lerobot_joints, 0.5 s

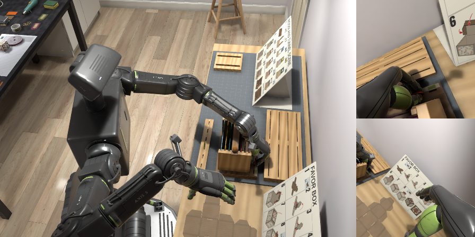R joints 16 114 13 122 104 -70 37, 373 -344 383, 0 0 -100, 100 0 0, 96, tips 15 -12 123, 21 106 124, 4 106 125, -13 107 122, -28 104 102. L joints 74 5 -82 54 60 -66 51, 605 -16 52, -26 -9 -96, -97 5 26, 0, tips 15 -39 125, 24 -53 126, 7 -55 125, -10 -41 61, -22 -40 55. Torso joints 463. Base. Camera 308 -893 1332, -1 67 -74, 100 -7 -7
{"right_j1.pos": 15.6, "right_j2.pos": 114.0, "right_j3.pos": 12.9, "right_j4.pos": 122.1, "right_j5.pos": 104.4, "right_j6.pos": -70.0, "right_j7.pos": 36.7, "right_grip.pos": 100, "right_thumb_x.pos": 14.9, "right_thumb_y.pos": -12.1, "right_thumb_z.pos": 123.1, "right_index_x.pos": 21.1, "right_index_y.pos": 105.6, "right_index_z.pos": 124.2, "right_middle_x.pos": 3.9, "right_middle_y.pos": 106.3, "right_middle_z.pos": 125.3, "right_ring_x.pos": -12.5, "right_ring_y.pos": 106.7, "right_ring_z.pos": 121.6, "right_little_x.pos": -28.2, "right_little_y.pos": 104.4, "right_little_z.pos": 102.2, "left_j1.pos": 73.8, "left_j2.pos": 5.4, "left_j3.pos": -82.4, "left_j4.pos": 54.2, "left_j5.pos": 60.1, "left_j6.pos": -66.4, "left_j7.pos": 51.2, "left_grip.pos": 0, "left_thumb_x.pos": 15.2, "left_thumb_y.pos": -39.5, "left_thumb_z.pos": 124.9, "left_index_x.pos": 23.6, "left_index_y.pos": -53.1, "left_index_z.pos": 125.7, "left_middle_x.pos": 6.7, "left_middle_y.pos": -54.8, "left_middle_z.pos": 124.6, "left_ring_x.pos": -9.8, "left_ring_y.pos": -40.9, "left_ring_z.pos": 61.0, "left_little_x.pos": -21.7, "left_little_y.pos": -39.8, "left_little_z.pos": 54.8, "t1.pos": 463.2, "forward.pos": 0.0, "left.pos": 0.0, "turn_left.pos": 0.0}

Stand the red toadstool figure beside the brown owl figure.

{"right_j1.pos": 15.6, "right_j2.pos": 114.0, "right_j3.pos": 13.0, "right_j4.pos": 122.1, "right_j5.pos": 104.4, "right_j6.pos": -70.0, "right_j7.pos": 36.7, "right_grip.pos": 100, "right_thumb_x.pos": 14.9, "right_thumb_y.pos": -12.0, "right_thumb_z.pos": 123.1, "right_index_x.pos": 21.1, "right_index_y.pos": 105.6, "right_index_z.pos": 124.3, "right_middle_x.pos": 3.9, "right_middle_y.pos": 106.3, "right_middle_z.pos": 125.3, "right_ring_x.pos": -12.6, "right_ring_y.pos": 106.7, "right_ring_z.pos": 121.6, "right_little_x.pos": -28.2, "right_little_y.pos": 104.3, "right_little_z.pos": 102.2, "left_j1.pos": 73.6, "left_j2.pos": 5.3, "left_j3.pos": -82.4, "left_j4.pos": 54.2, "left_j5.pos": 60.1, "left_j6.pos": -66.4, "left_j7.pos": 51.2, "left_grip.pos": 8, "left_thumb_x.pos": 15.0, "left_thumb_y.pos": -35.9, "left_thumb_z.pos": 124.6, "left_index_x.pos": 23.7, "left_index_y.pos": -56.5, "left_index_z.pos": 125.2, "left_middle_x.pos": 6.7, "left_middle_y.pos": -58.7, "left_middle_z.pos": 124.6, "left_ring_x.pos": -9.9, "left_ring_y.pos": -41.0, "left_ring_z.pos": 60.9, "left_little_x.pos": -21.5, "left_little_y.pos": -39.9, "left_little_z.pos": 54.6, "t1.pos": 463.1, "forward.pos": 0.0, "left.pos": 0.0, "turn_left.pos": 0.0}
